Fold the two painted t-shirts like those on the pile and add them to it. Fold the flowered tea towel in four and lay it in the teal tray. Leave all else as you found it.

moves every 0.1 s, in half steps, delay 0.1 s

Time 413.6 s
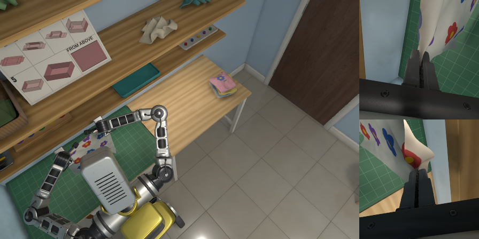C560 R378792411465582546447442562002e468744402 L329802369460582541553558438002e321787288

hold
hold
hold
hold
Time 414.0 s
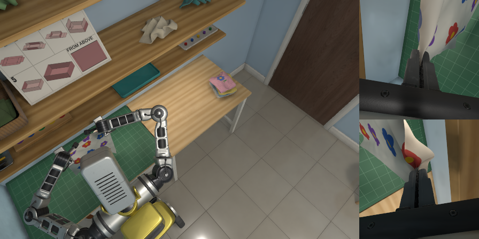C560 R378792411465582546447442562002e468744402 L329802369460582541553557438002e321787288

hold
hold
hold
hold
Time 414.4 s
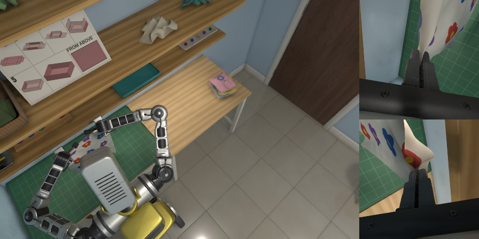C560 R378792411465582546447442562002e468744402 L329802369460582541553557438002e321787288

hold
hold
hold
hold
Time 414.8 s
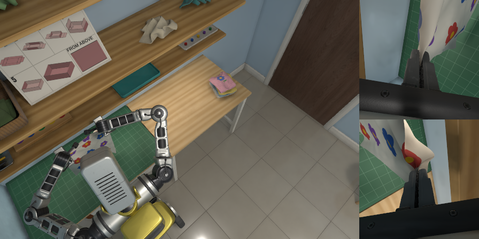C560 R378792411465582546447442562002e468744402 L329802369460582541553557438002e321787288

hold
hold
hold
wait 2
R502508498 L500508498
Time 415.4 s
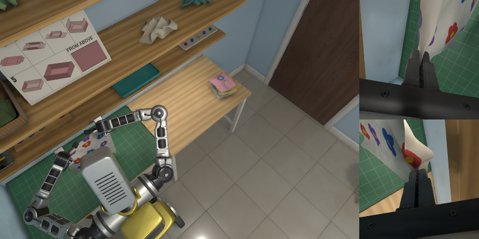C560 R378792411465582546447442562002e468744402 L329802369460582541553557438002e321787288

R503518496 L503518496
R503524496498500498500 L503522494498500500500
R503524496 L503522494498500498500
R505524495 L505522497
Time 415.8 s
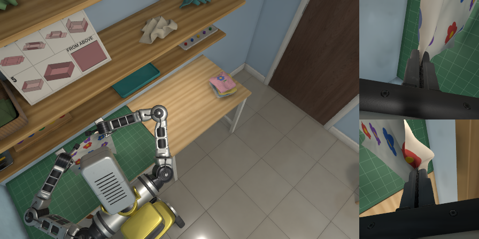C560 R379795410465582545446443562002e468745402 L330805368460582541553557438002e321788288

R505522495498500500500 L505522495498500500500
R510518489 L508518489498500500500
R515516484496500497500 L513516484496500497500
R517516483497500495500 L515514480497500495500
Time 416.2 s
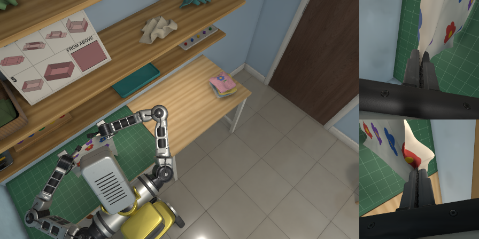C560 R380800408466583544446444563002e468747403 L331810367461583540554556437002e321791286

R517516481497500495500 L517514481496500497500e496500489
R515516480496500497500 L517516481496500497500e494494487
R515514480496500497500 L517516481496500497500e496494489
R517516481496500497500 L517516481497500495500e497500491
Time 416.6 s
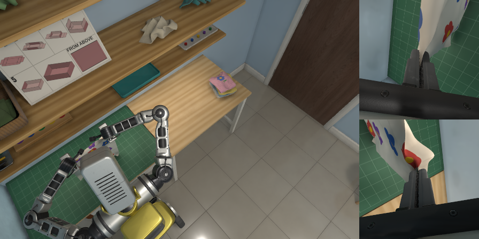C560 R384803404468585542444447564002e469747404 L335813362463585537555553435002e320791284

R520518479494500497500 L518516479495500495500e497504491
R520518477494500497500 L520518477495502495500e494496485
R520516477494500497500 L520518475497502495500e493490481
R520518477495500495500 L518516477497500495500e494494485
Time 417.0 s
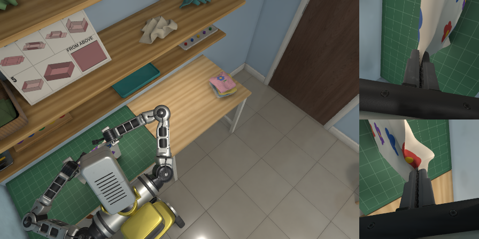C560 R388807399470587539443451566002e471748404 L339817357466587535556549433002e319791282

R520520477493500495500 L520518477495500493500
R522524477493500495500 L520524477493500493500
R522528475491498494500 L522528475493500493500
R523530473491498494500 L523530473493500493500
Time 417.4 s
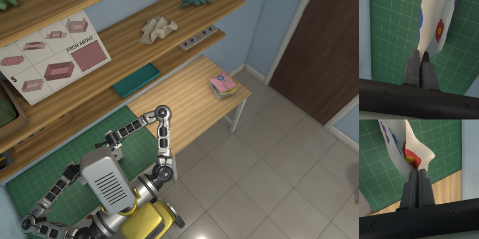C560 R393812394473590534441456568002e472749405 L344821352470590532559543432002e319791279

R523530473491500494500e504504501 L523532473491502490500
R523530473491500494500 L523530473491502490500
R520528477491500494500 L520528475493500493500
R512518486 L512518486497500495500
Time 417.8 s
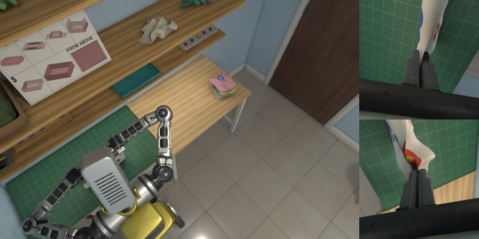C560 R397818388476593527439464571002e473751405 L349828346476593527561536429002e319794277

R505506495498500498500 L505506497498500498500
L500500500
hold
hold
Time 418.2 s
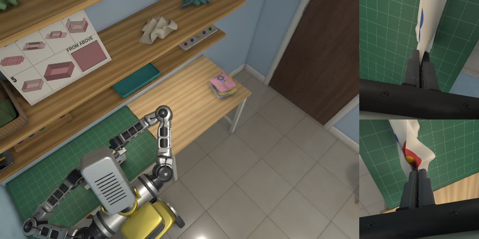C560 R398820387477594526439466571002e473752405 L350829345478594526561534429002e319796276

hold
hold
hold
hold
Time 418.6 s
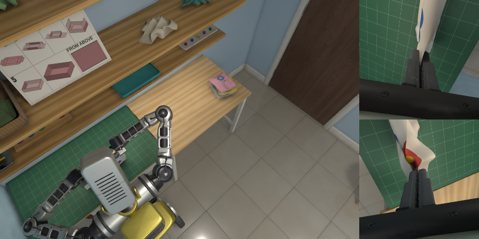C560 R398820387477594526439466571002e473752405 L350829345478594526561534429002e319796276

hold
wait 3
R505518485495496495500 L509524481495498495500
R509534469491494490500 L518548464491494490500
R510540461489492490500 L519558457489492490500
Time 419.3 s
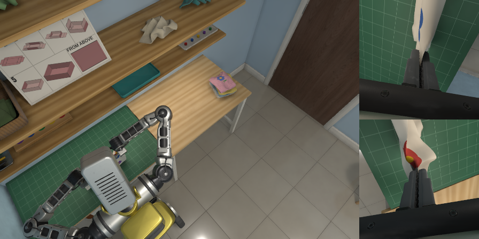C560 R399822385479595523437469571002e473752406 L351833343480595523563531429002e319796275

R510540461487492490500 L519558457487492490500
R510540463487492490500 L521558457487492490500
R512540463487492490500 L521556459487492490500
R516540464488496488500e475512502 L521550461488496488500
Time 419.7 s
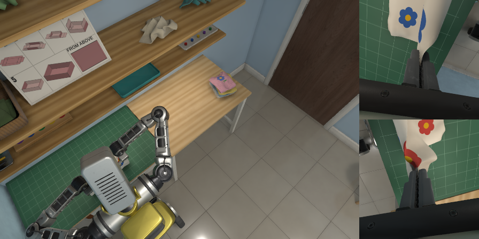C560 R401831377485598514431480569002e468756407 L355846333485598514569520431002e320803270

R517538468488498488500e479512503 L522544465488498486500
R519538471488500486500e477516502 L522544467486500486500
R519540471486500486500 L523544469486500486500
R519538471486500488500 L523542469488500488500
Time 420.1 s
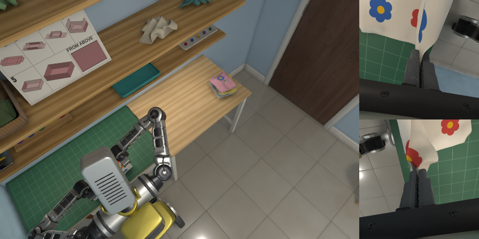C560 R405840370495600505429493570002e463759407 L360856326495600504571506430002e321807265

R519536473488500488500 L521538471488500488500
R513522482493500493500 L511524482
hold
hold
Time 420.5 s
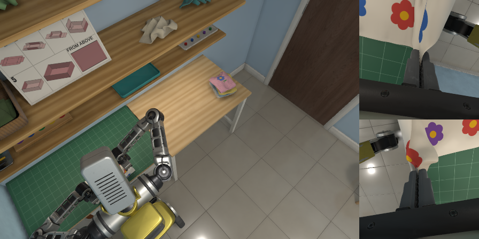C560 R408846365502600498428503570002e459763408 L364862321502600498572497430002e322810263

hold
hold
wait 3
R488506512505500505500 L490500509505500505500
R478512523511500510500 L481498519512500512500
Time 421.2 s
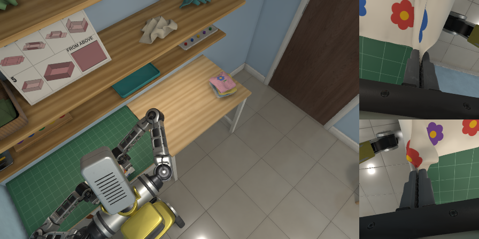C560 R408846365502600498428503570002e460763408 L364862321502600498571497430002e322810262

R473514526514500514500 L474498522514500514500
R473512526514500514500 L474498522516500517500
R474512524514500514500 L474498522516500517500
R473514526514500514500 L476498522516500517500
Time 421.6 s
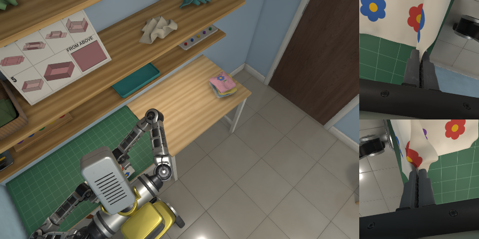C560 R403848370493599507429490569002e458764408 L359862325492599508571511430002e322810262

R471520530514500514500e486506498 L474500524516500517500
R466526533514500514500 L471502528517500517500
R464528535516500515500 L469504527517500517500
R466528535516500517500 L469502527517500517500
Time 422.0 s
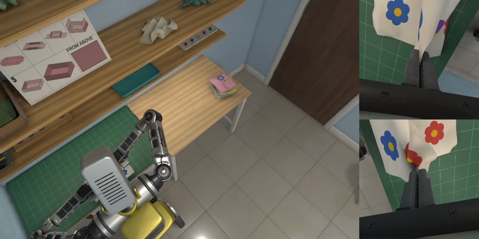C560 R398852376484597516430477568002e456766408 L354862330481597518569526432002e322810262

R466526535514500516500 L469502529517500517500
R466528535514500514500 L469502529517500517500
R468530533513500510500 L471504526516500517500
R471528530509500510500 L476506524514500514500
